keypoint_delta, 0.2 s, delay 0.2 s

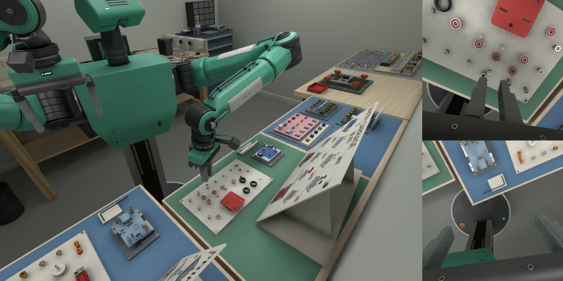R -329 215 418, 0 100 0, -85 0 -52, 110. L -38 479 488, 0 100 0, -48 0 -88, 17. Camera 556, -3 58 82, 100 5 0

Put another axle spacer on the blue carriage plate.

R500500500 L468529480499500500499501500
